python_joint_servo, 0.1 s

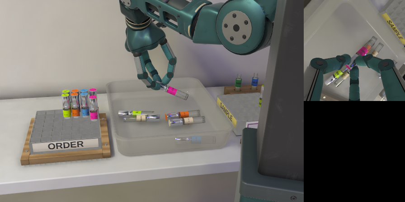R joints -61 17 86 -27 -80 -164, 347 310 90, 7 -34 -94, -80 -58 15, 14, tips 0 -17 152, 10 6 150, -15 9 152. Torso joints 812. Base. Camera -459 135 427, 88 21 -43, 24 -97 1
arm.servo_j([-1.063, 0.304, 1.498, -0.467, -1.393, -2.862])
arm.gripper.move(0.014)
arm.move_thumb(0.000, -0.017, 0.152)
arm.move_index(0.010, 0.006, 0.150)
arm.move_middle(-0.015, 0.009, 0.152)
torso.move(0.812)
base.move(0.000, 0.000, 0.000)

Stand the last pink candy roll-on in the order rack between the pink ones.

arm.servo_j([-1.068, 0.239, 1.673, -0.393, -1.381, -2.813])
arm.gripper.move(0.000)
arm.move_thumb(0.000, -0.013, 0.151)
arm.move_index(0.009, 0.005, 0.150)
arm.move_middle(-0.011, 0.005, 0.150)
